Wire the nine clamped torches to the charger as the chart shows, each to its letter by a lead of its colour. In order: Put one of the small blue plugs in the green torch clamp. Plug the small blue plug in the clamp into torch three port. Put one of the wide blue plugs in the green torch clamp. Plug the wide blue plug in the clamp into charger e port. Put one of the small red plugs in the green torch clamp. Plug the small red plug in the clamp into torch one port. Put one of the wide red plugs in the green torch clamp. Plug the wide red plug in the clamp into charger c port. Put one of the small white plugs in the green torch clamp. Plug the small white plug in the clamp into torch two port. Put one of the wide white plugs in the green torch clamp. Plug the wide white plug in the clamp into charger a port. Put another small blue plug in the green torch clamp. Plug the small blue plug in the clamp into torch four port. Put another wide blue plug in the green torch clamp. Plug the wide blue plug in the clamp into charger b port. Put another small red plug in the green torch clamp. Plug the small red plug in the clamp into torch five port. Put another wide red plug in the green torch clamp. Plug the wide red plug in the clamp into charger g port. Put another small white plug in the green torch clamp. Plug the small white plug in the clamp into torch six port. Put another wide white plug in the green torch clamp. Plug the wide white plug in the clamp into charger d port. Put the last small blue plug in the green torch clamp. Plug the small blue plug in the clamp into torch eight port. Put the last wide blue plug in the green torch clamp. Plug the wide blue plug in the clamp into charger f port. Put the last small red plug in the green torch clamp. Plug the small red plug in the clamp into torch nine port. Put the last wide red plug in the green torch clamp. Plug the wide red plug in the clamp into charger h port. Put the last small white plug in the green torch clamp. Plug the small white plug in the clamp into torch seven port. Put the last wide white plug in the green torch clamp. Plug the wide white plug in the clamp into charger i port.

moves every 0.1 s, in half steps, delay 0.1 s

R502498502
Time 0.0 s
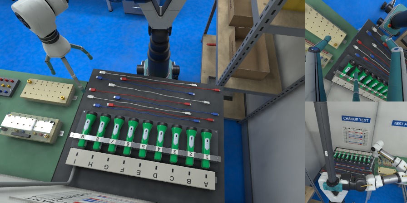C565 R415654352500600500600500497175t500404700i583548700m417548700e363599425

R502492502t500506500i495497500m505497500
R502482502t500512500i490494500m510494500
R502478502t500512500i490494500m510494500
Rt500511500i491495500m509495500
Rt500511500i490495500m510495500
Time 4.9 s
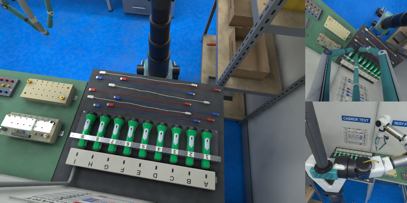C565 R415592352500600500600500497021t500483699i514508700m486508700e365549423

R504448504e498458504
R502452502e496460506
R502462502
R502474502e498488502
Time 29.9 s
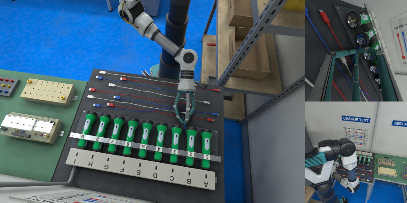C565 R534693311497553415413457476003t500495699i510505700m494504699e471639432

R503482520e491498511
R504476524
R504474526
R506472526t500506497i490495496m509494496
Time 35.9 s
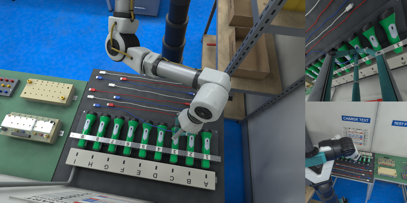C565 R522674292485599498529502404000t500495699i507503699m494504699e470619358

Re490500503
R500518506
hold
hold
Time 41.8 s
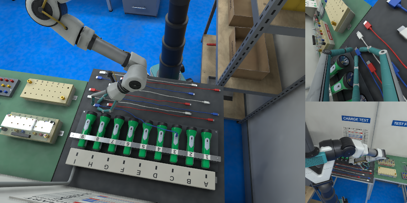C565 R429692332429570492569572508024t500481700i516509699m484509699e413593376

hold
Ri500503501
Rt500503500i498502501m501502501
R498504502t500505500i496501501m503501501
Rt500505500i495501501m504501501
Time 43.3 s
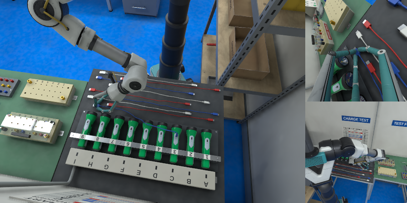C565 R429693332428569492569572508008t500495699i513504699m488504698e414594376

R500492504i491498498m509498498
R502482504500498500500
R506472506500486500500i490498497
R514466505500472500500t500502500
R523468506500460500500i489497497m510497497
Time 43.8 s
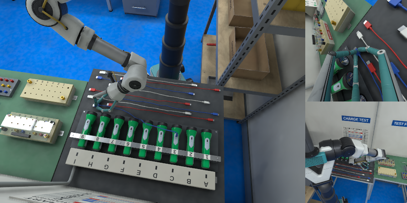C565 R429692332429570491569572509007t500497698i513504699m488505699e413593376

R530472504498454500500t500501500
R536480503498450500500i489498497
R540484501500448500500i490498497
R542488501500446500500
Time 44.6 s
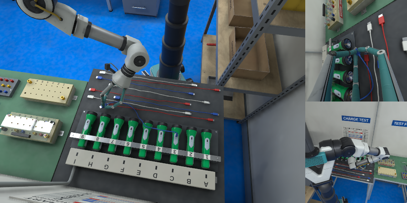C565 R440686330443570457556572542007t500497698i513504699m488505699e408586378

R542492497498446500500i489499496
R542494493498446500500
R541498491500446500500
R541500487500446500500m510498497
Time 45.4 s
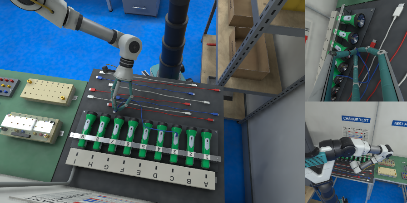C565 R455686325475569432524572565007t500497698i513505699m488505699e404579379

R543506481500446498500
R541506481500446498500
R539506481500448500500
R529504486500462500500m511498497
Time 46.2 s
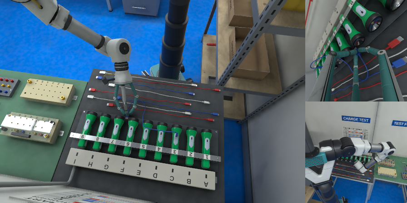C565 R467688319507570428493572569007t500498698i513506699m488506699e401572378

hold
R502508494488506501500
R503516488478512502500e520554500
R505520486478512502500
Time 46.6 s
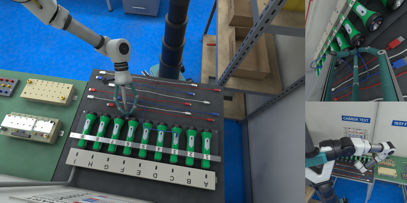C565 R467688319507569428493572569007t500498698i513506699m488505699e402572378

R503516488i492498498m508499498
R501510492i497499499m503500499
Rt500499500i500501500m499500500
Rt500498500i501501500m499500500
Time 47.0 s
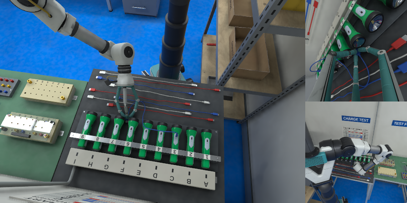C565 R467691316503562422496578562007t500498698i513506699m488506699e405580378

Rt500497500i501501500m499501500
Rt500497500i502502500m498502500
Rt500493500i505504500m495504500
Rt500488501i508506500m492506500
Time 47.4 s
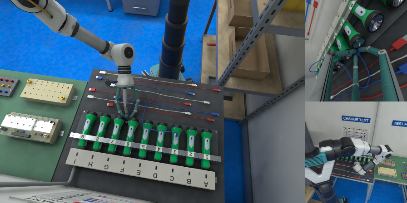C565 R467691316503562421496579562012t500494698i515507699m486506699e405580378

Rt500489501i509507501m492507501
Ri508507502m493508502
R500498502i508507502m494508502
R500494504t500499500i500501501m501502501
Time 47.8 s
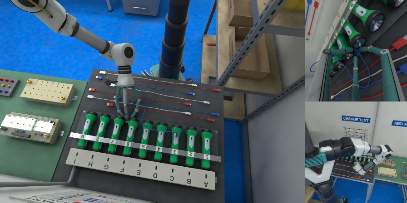C565 R467690316503562421496579561027t500482699i518510698m481509698e405580378

R500488506500502502500t500504499i497499500m504500500
R505490514494512500500t500507498i492496498m509497498
R510494521488522499500t500507498i493496498
R514500529484530497500i494497499m505497499
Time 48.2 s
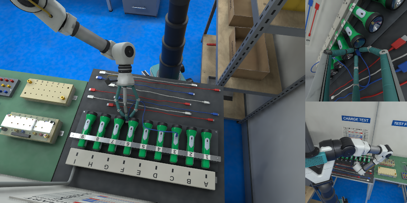C565 R467689317500561421497579561017t500487698i514508697m486508698e405580378

R514504529482534497500t500494502i503502502m497502502
R510502523486526499500i504503503
Rm496502502
hold
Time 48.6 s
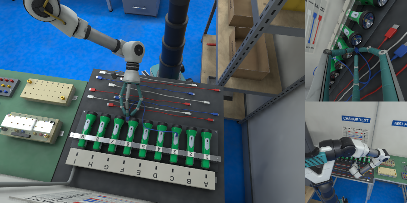C565 R468690320488554417508584554022t500483699i515509699m485509699e409591381

hold
hold
hold
R500504504500498500500t500502499i496498499m503498499
R500512504500494500500t500507498i491495497m509495497
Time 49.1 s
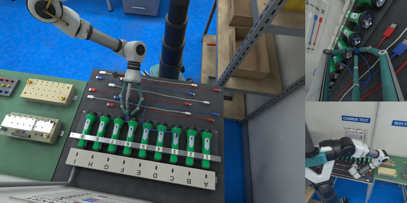C565 R468689321487553416508585553023t500482699i515509700m484509700e410592381

R500518502t500501500i499499500m501499500
R500518500t500503500i496497499m504498499
R500514500t500498502i504502502m497502502
Rt500499501
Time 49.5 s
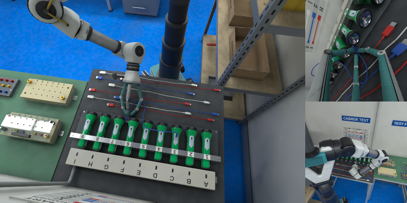C565 R468692321489553416507585553012t500486699i510506698m489506698e410593381

Ri503502501
Rt500503500i499500501m501500501
Rt500506500i497499501m503499501
Ri496499501m504499501
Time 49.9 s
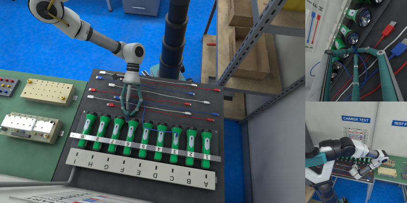C565 R468693321489553416507585553012t500487700i511505699m489505699e410593382

Rt500501500i495498500m505498500
Rt500500499i495497500m505498500
Ri495497499m505497499
Rt500507498i495498498m504498498
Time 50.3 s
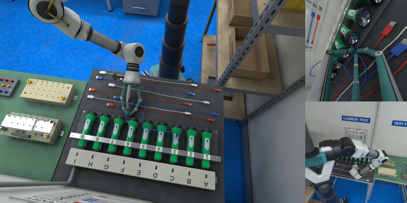C565 R468693321489553416507585553006t500487700i507504700m494503700e410593382

R502498500t500511497i490495495m509495495
R502496502t500514496i486492494m513493494
R503492508i487492494
R503486514
R503480520
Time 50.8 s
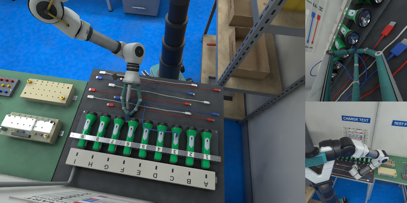C565 R468693321489553416507585553003t500490699i506504700m495504699e410593382

R506474522
R506472524
R506470526
R503478520
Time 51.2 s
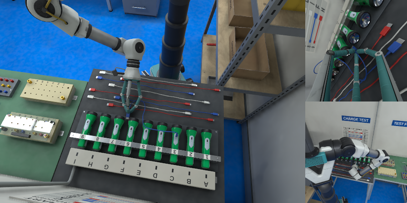C565 R468689324489554416507584553003t500490699i505505700m495504699e409592382

R503484514
hold
hold
hold
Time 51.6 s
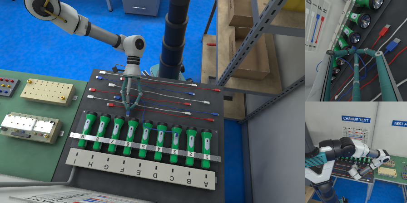C565 R469687326489553416507585553003t500490699i505505700m495504699e408591382

hold
R508468499507512491500
R514440497515522483500
R519412493520530474500
R521406492522534470500
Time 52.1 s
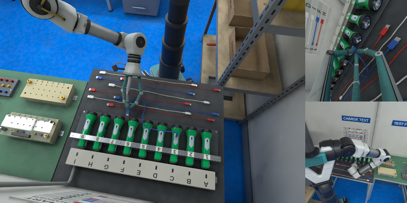C565 R469682326487558419515582556003t500490699i505505700m495505699e407589382

R523406486522536470500
R522412476522536470500
R525422462524536470500
R526432448524536470500
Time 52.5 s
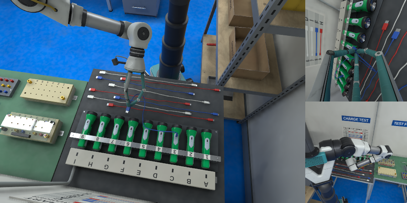C565 R472669324483569430538570560003t500490699i505505700m495505699e405581379

R525440436524536470500
R527446430524536470500
R524448424524536470500e505458464
R526450422524534470500
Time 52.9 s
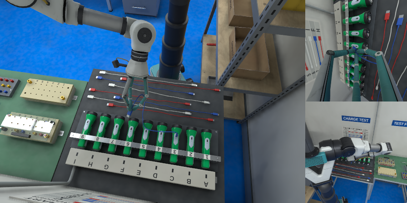C565 R476661314482580443560555558003t500490699i505505700m495505699e405575374

R524454420524534470500
R522460418524536470500
R520470416524536468500
R519478412524536468500
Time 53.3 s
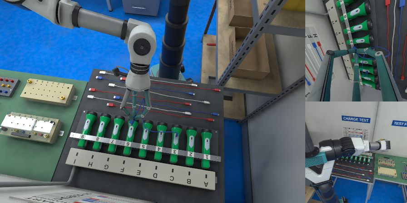C565 R479655302486589457578536551003t500490699i505505700m495505699e407571368

R517486408522536468500
R515490405522536470500
R513496403522536470500
R513498403524534470500
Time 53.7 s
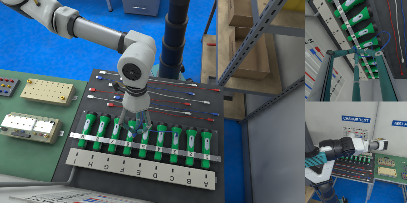C565 R482654288495595470591517537003t500490699i505505700m495505699e411573363

R511504407524534468500
R510512413522536468500
R506524421522536468500
R503534430522536470500
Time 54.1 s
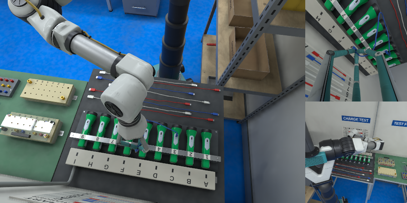C565 R484656274506598483598497520003t500490699i505505700m495505699e418578357

R500544440522536470500
R496552450522534470500
R495560462520534472500
R494560470518532475500
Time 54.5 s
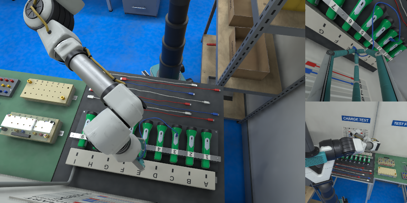C565 R485663265520598493598480500003t500490699i505505700m495505699e426583352

R497546484515524481500
hold
R500508500
hold
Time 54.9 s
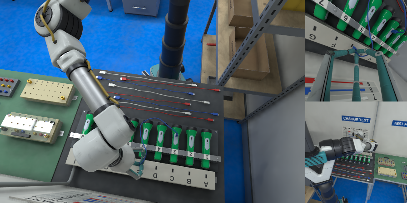C565 R485670262530595498594470486003t500490699i505505700m495505699e431587350

hold
hold
R494506506495502488500
R486514507494506476500
R484514507494506476500
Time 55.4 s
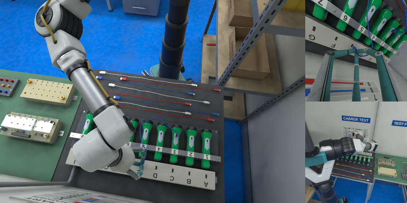C565 R485671262531595497594469485003t500490699i505505700m495505699e431587351

hold
hold
hold
hold
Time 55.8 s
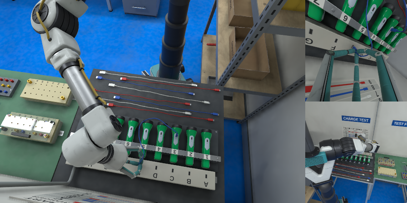C565 R484673262540591494590459484003t500490699i505505700m495505699e427588354

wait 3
R500498504
R500500506
R500504506
R502506504500500502500
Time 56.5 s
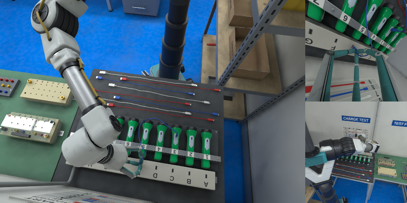C565 R483673263540591494590459484003t500490699i505505700m495505699e427588354

R504508504501500516500
R508508503504500530500
R512510505507500544500
R512512505508500548500
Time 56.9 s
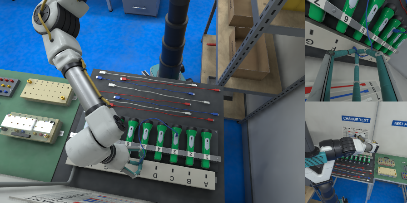C565 R483674263535593495592464484002t500491699i505505699m496505699e429588353

R510514505505500538500
R502518504
R498522506
R494524504
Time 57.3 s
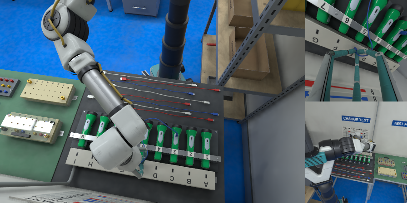C565 R484675263516599497597484483002t500491699i504506699m497506699e435589348

R494524506
hold
Rt500508497i490491496m508491496
Rt500506498i492493497m506492497
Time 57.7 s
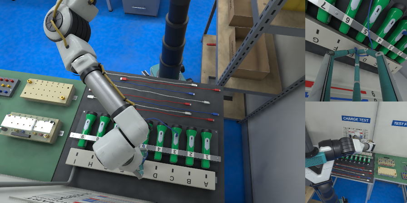C565 R484676263515599497597485483002t500492699i505506699m497506699e436590348

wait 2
R500506504
R502498502i493492497
R502496502t500503499i496494498m503494498
Rt500498500i503499500m496498500
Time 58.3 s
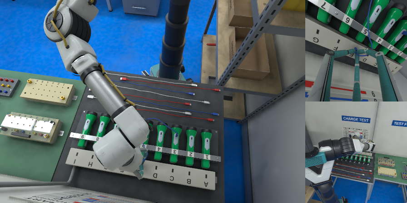C565 R484676262514599497597485483003t500491699i505506699m496506699e436590348

Rt500495501i507502501m492501501
Rt500495501i507502501m492501501
Ri507502501m493502501
Rt500499500i505501500
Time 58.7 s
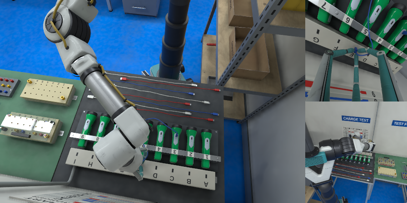C565 R484676262514599498598486483014t500486700i511507700m489507699e436589348

Ri504501500m499500500
R500492504t500498500m499501500
R496470506496500498500t500498500i500501500
R495442508492500497500t500498500i500501500m499501500
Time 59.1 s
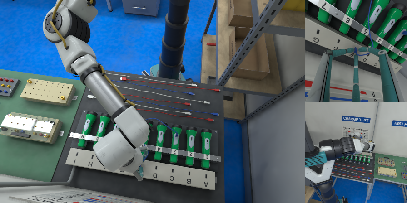C565 R484676263514599498598486483019t500484700i515508700m486508700e436589348

R493416513487502493500
R500404520483504487500e426454534
R517414533485510483500
R541432545488516479500
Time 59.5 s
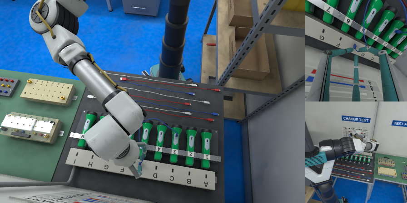C565 R483664264518598490597481483021t500483700i515509700m486508700e429585351

R569458561498522478500
R592478571506528475500
R608494580512532475500
R617502584516534473500
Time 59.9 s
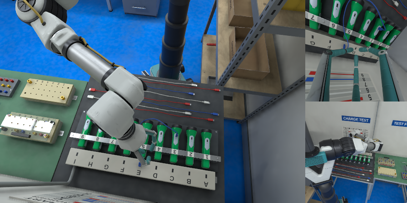C565 R496657274529595486590468469021t500483700i515509700m486508700e420582357

R621506585518534473500
R621510587518534473500
R621512587520534474500
R621512587518534475500
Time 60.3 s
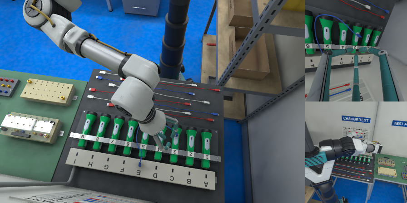C565 R513659285538592488579461453021t500483700i515509700m486508700e421586359

R619512587518536475500
R615518586518536473500
R608524582520536472500
R602534577520536472500
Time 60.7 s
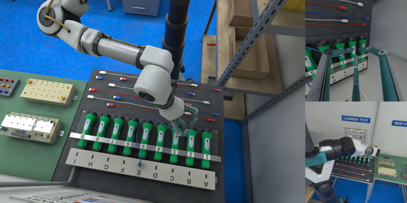C565 R532661298548587489562457435021t500483700i515509700m486508700e425595362

R596544571520536472500
R589554568520538470500
R585560564520538470500
R579564560518538473500
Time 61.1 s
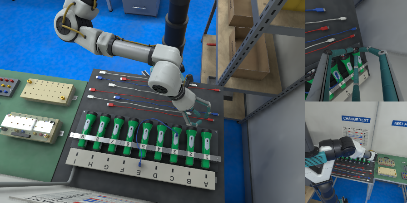C565 R548668308559580487541457420021t500483700i515509700m486508700e430606369

R570568553516534475500
R559572542514532477500
R546576529513526481500
R531578518511522483500
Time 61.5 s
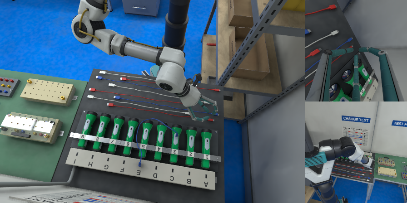C565 R559678316566573483520461410021t500483700i515509700m486508700e437619381

R519558511507516489500
R508534505
R504512504
hold
